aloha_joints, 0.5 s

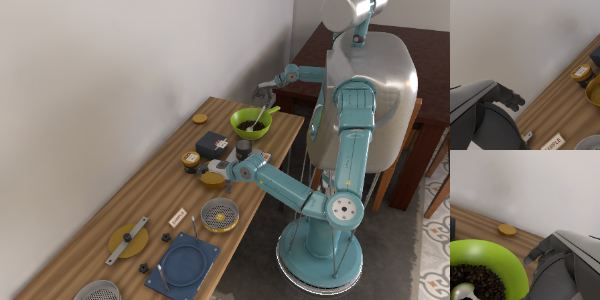R joints -20 35 10 117 30 -47 39, 396 -358 145, 25 33 -91, 92 -38 11, 46, tips 15 5 125, 15 89 126, 6 43 74. L joints -3 60 -4 119 50 -43 11, 452 329 248, 28 -10 -95, -90 32 -30, 96, tips 15 12 123, 21 -106 124, 4 -106 125. Torso joints 442. Base. Camera 189 1081 1076, 21 -73 -65, -97 -23 -6
[-0.053, 1.040, -0.063, 2.080, 0.878, -0.745, 0.184, 1.00, 0.015, 0.012, 0.123, 0.021, -0.106, 0.124, 0.004, -0.106, 0.125, -0.347, 0.606, 0.167, 2.039, 0.530, -0.813, 0.679, 0.48, 0.015, 0.005, 0.125, 0.015, 0.089, 0.126, 0.006, 0.043, 0.074, 0.442, 0.000, 0.000, 0.000]

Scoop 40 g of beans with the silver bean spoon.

[-0.052, 1.040, -0.064, 2.080, 0.877, -0.746, 0.184, 1.00, 0.015, 0.012, 0.123, 0.021, -0.106, 0.124, 0.004, -0.106, 0.125, -0.605, 0.789, 0.250, 1.975, 0.824, -0.384, 0.468, 0.21, 0.015, 0.024, 0.125, 0.015, 0.072, 0.126, 0.006, 0.043, 0.074, 0.442, 0.000, 0.000, 0.000]
